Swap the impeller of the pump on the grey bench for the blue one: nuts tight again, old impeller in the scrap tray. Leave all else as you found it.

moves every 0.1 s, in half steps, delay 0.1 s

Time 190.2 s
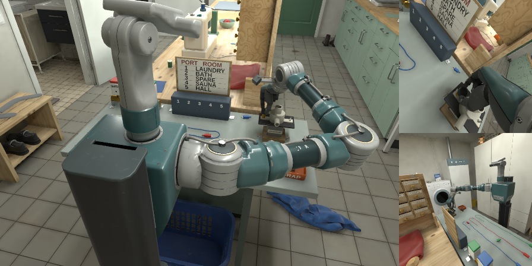C536 R565641482500600500502500600009t514530624i516565625m507543567r490540560l479539554e593606381

R498502500500610500500
R498502500500612500500m500501497r500501498l500501498
R496502499498612500500t502510497i501492498m500500499r500500499l500500499
R496502499498612500500t500501500i500501500m500500501r500499501l500500501
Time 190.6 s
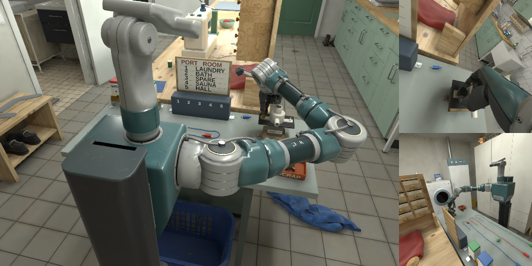C536 R565641483500600502571499570010t514529624i516564624m507544564r490541557l479540552e588608393

R496500499498566500500t500499500
R499500498498482500500t500499500i500502500e508494485
R501500494498416500500
R501498494500392500500
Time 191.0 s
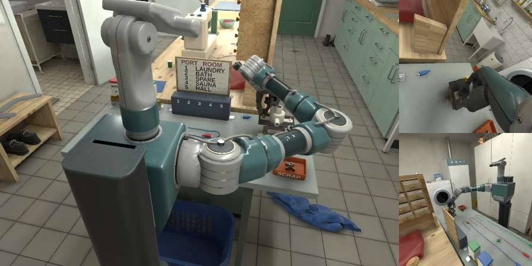C536 R565641483500600501573500568014t514526624i516567625m507544566r491540559l479539554e588607393

R499498498500390500500i500499500
R496496501502390500500
R496498501502392500500i500498500e514496456
R496496499504396501500i500498500
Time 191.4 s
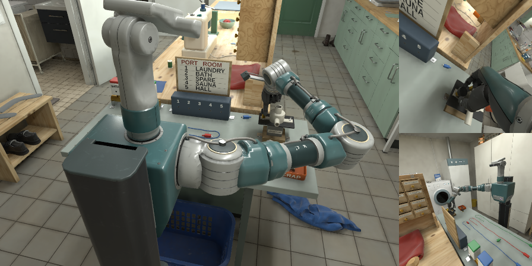C536 R565641482500600500515500599013t514527624i516567625m507544566r491540559l479539554e592608384

R496496499504398501500t501503500i499503500m499500509r500500507l500500506
R496496499502398500500t502506499i500497499m499500508
R496496499502410500500t502513497i501488497m500500503r499501503l500500502
R496496499502476500500t502520493i502480494m500500497r500500497l501501497
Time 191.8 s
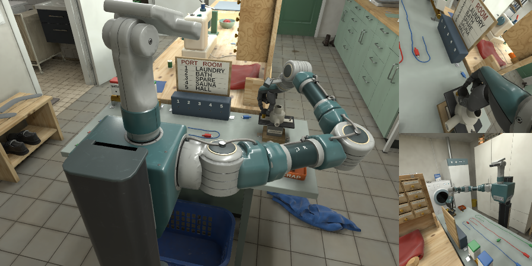C536 R565641482500600500441500581011t516529624i516566624m506543573r490540565l478539559e591610385

R496498499500550500500i502483495r500500497l501501497
R497498497500592500500t501521493i503484495m500500497r500500497l501501498
R499498498500600500500i503483495m500500497r500500497l500500498
R498500500500602500500m500500497l500500498
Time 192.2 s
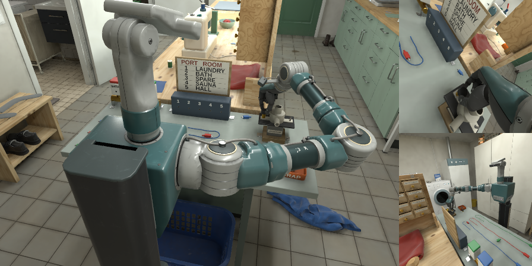C536 R565641482500600500485500599009t514530624i516565625m506543568r490540561l479540555e593608381

R498500500500604500500m500500497r500501497l500500498
R498500500500606500500e486494544
R498500500500606500500t502517495i501485495m500500498l500500498
R498500500498606500500t501507498i501494498m500501500r500499500l500500499
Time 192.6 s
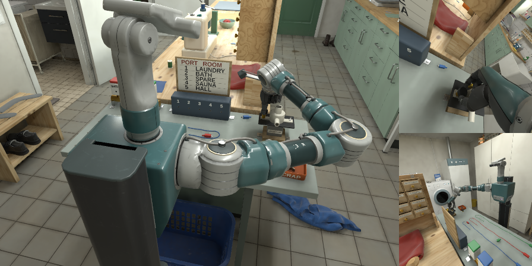C536 R565641483500600501555499583010t514529624i516565625m506543565r490541558l479540553e590607388

R496500499498600501500t501500500i500501500m500500501r500499501l500500501e465494578
R498500500498540500500t501499500i501501500
R499500498500460498500t501499500i500502500
R501500494500410500500
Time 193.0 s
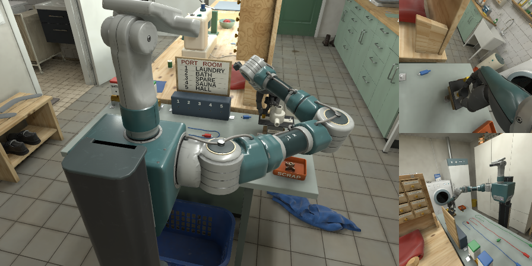C536 R564641483500600501575499566013t515527624i516566625m506543566r490540559l478540553e588607394

R501498494500396500500
R498498500500394500500i500499500
R496498501502394500500e515498452
R496498501502396500500
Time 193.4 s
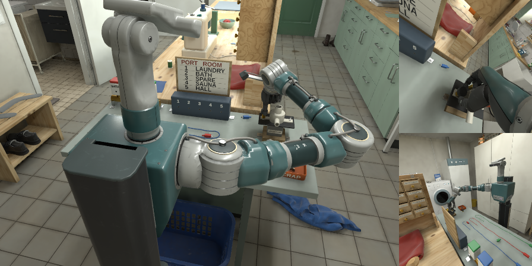C536 R565642482500600500513500599013t514527624i516567625m506543566r490540559l478540554e592607382

R496494499502398500500t501500501i499503501m500500506r500500505l501499504
R496496499502398500500t501505500i499498500m500500508r500500507l501499506
R496496499504400501500t502513497i501489497m500501504r499501503l500500503
R498498500504448501500t502521493i503479493m500501498r499501498l500501498
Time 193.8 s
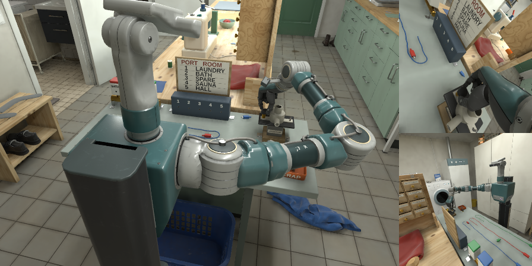C536 R565641482501600500452500588012t515528624i515567625m506543572r491540564l479539558e592608383

R498498500500524500500t501520493i503481494m500500497r500500497l501500497
R497498497498580500500t500521493m500500497r500500497l501501498
R497498497500598500500m500500497r500500497l500501498
R498500500500600500500t503520493m500500497l500500498
